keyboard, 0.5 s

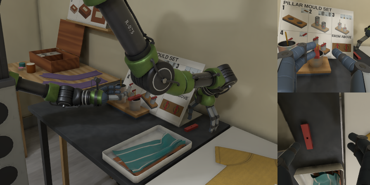R 288 538 993, 0 100 0, 64 -1 -77, 104, tips 0 -61 145, 12 60 146, -12 60 146. L -57 454 1086, 80 1 60, 60 -3 -80, 35, tips 0 27 145, 12 -25 147, -12 -25 147. Base. Camera 1394, 2 39 92, 100 -5 0

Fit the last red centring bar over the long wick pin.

R> a3 f20 w4 x1 thumb 0 1 0
